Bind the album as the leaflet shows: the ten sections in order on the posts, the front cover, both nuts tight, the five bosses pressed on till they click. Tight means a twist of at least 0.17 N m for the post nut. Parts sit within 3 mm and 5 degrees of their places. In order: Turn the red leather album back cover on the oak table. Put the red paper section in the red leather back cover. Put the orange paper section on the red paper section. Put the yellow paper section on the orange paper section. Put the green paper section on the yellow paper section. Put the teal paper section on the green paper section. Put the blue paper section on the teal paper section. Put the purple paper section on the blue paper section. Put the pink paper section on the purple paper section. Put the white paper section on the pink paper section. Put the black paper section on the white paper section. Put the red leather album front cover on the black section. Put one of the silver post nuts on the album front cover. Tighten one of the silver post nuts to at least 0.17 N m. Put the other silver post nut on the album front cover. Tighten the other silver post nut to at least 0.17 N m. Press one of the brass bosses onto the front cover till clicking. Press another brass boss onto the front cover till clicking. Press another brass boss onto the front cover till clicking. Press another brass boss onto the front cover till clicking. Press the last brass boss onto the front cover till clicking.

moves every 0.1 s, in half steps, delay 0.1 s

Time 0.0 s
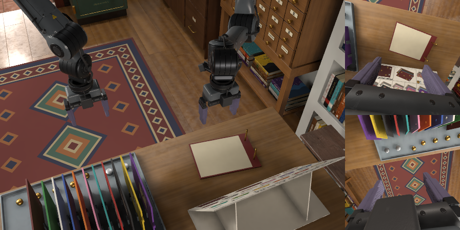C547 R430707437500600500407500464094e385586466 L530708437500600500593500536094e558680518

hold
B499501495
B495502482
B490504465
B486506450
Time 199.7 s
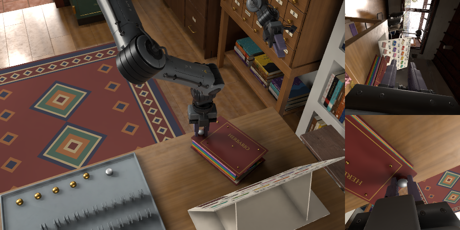C547 R520752457500600500400500502023e476635418 L600713524508508401491401491029e575642633

R500502500500612500500
R499502502500610500500
R498502501500610500500
R498502501500612500500
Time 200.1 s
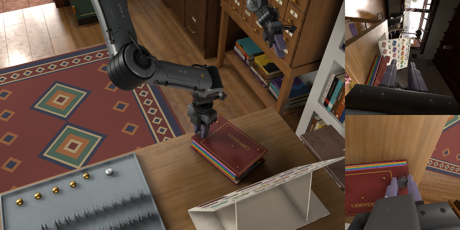C547 R520752457500600500435500576023e470641419 L600713524508508401491401491029e575642633

R499502502500610500500
R499502502500610500500
R499502504500610500500e482522512
R499502504500610500500
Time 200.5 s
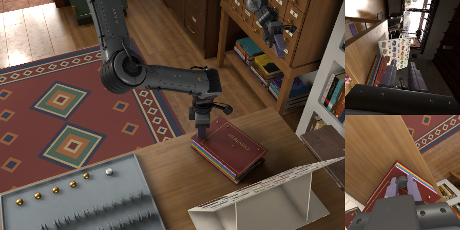C547 R520752457500600500513500599023e464647422 L600713524508508401491401491029e575642633

R499502504500610500500
R499502504500612500500
R499502504500610500500
R501502504500610500500
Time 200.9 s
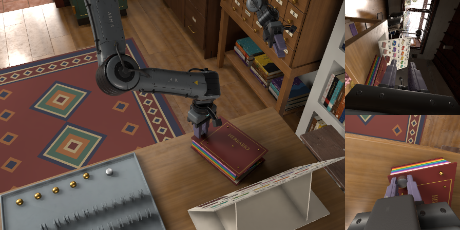C547 R520752457500600500583500556023e460652425 L600713524508508401491401491029e575642633

R501502504500610500500
R501504502500610500500
R501504502500610500500
R501504502500610500500
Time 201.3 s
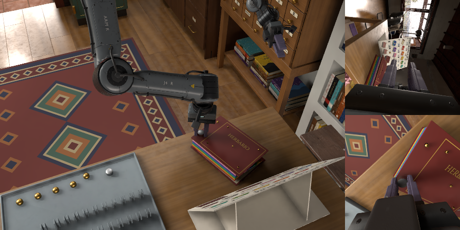C547 R520752457500600500594500467023e454659430 L600713524508508401491401491029e575642633

R501504502500610500500
R501504502500610500500
R502504501500612500500
R502504501500610500500
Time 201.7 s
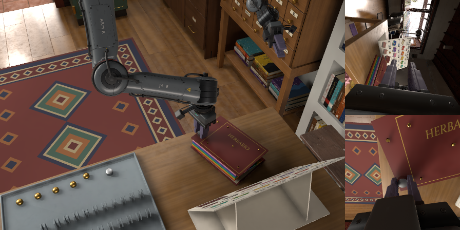C547 R520752457500600500548500412023e451664435 L600713524508508401491401491029e575642633

R502504501501610498500
R502504501501610498500
R502504501500610500500
R502504501500612500500
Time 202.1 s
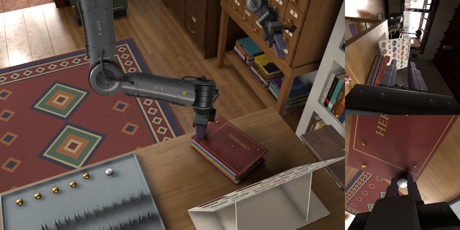C547 R520752457500600500467500406023e448669442 L600713524508508401491401491029e575642633

R502504501498612499500e489522540
R500504500498610499500
R500504500500602500500
R500504500500564500500
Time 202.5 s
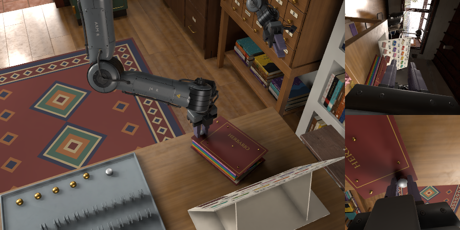C547 R520752457500600500405500469023e445675454 L600713524508508401491401491029e575642633

R500504500500522500500
R500504500500504500500
hold
R500500500
hold
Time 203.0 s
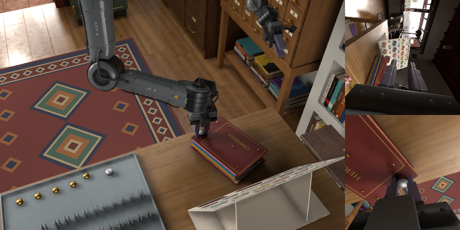C547 R520752457500600500402500479023e445676456 L600713524508508401491401491029e575642633

hold
hold
R500500500500500500516
hold
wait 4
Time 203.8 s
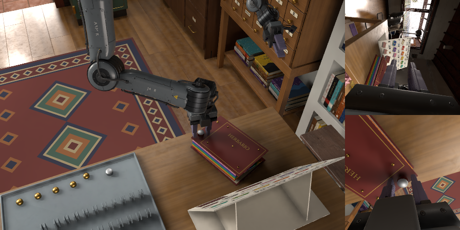C547 R520752457500600500402500479039e445676456 L600713524508508401491401491029e575642633

R500500500500496500500
R500498500500462500500
R502496501500418500500
R501496498500394500500
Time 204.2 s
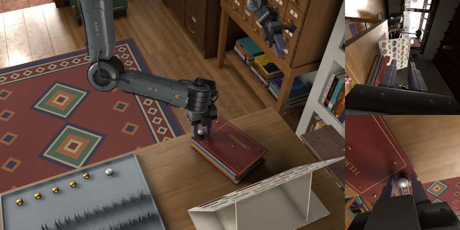C547 R520752457500600500409500459039e445675454 L600713524508508401491401491029e575642633

R500498500500388500500
R499500502500390500500
R500500500502390501500
R500500500502390501500
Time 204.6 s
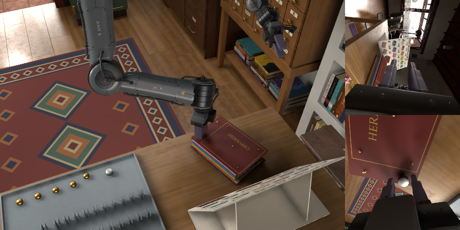C547 R520752457500600500470500405039e447670444 L600713524508508401491401491029e575642633

R500500500500390500500
R500500500500388500500
R500500500500388500500
R500500500500390500500
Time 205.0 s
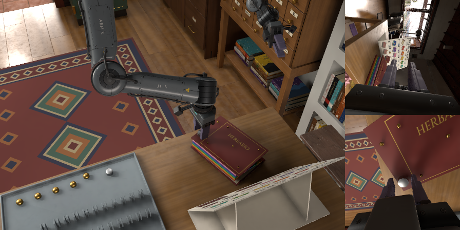C547 R520752457500600500552500414039e450665437 L600713524508508401491401491029e575642633

R500500500500390500500
R500500500500388500500
R500500500500388500500
R500500500502390501500
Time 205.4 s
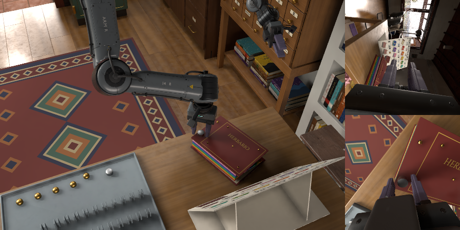C547 R520752457500600500598500482039e454660431 L600713524508508401491401491029e575642633

R500500500502390501500
R499500498500390500500
R500498500500390500500
R500498500500388500500
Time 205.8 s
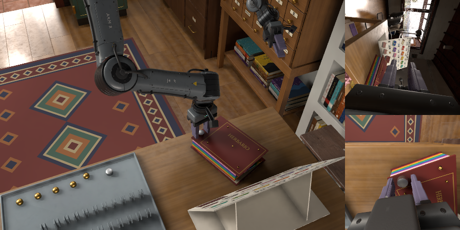C547 R520752457500600500579500561039e458654426 L600713524508508401491401491029e575642633

R502500501500388500500
R500500500500388500500
R499500502500388500500
R500500500500390500500
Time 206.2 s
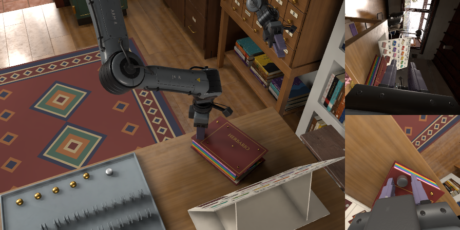C547 R520752457500600500505500600039e463649423 L600713524508508401491401491029e575642633

R500500500502390501500e529468485
R500500500502390501500
R500498500500388500500
R500500500500388500500
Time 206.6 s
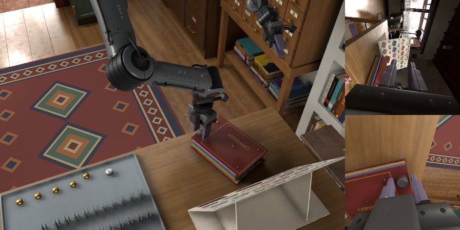C547 R520752457500600500422500562039e470641419 L600713524508508401491401491029e575642633

R500500500500392500500
R500500500500428500500
R500500500502472501500
R500500500
